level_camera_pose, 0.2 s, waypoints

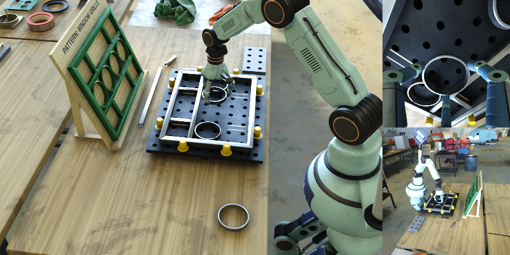R 81 1016 1334, 0 100 0, -100 0 -3, 89, tips 0 -53 146, 45 26 147, -46 26 147. Base. Camera 1098, 0 67 75, 100 1 0
R520754584500600500400500497089t500500500i500500500m500500500 B500500500

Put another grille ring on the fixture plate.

R520755583500600500400500497073t500523497i469482492m530483493
